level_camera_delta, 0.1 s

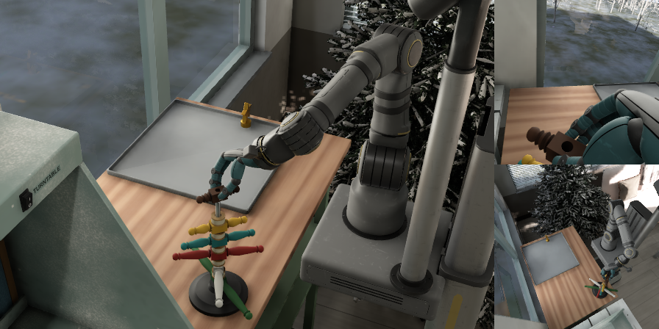R -37 862 1059, -45 83 -32, -50 6 86, 16, tips 14 23 104, 17 51 105, 3 51 104. Base. Camera 1149, 1 60 80, 100 -2 0

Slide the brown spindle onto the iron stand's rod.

R501511499503500504485t502518494i500488495m500494497
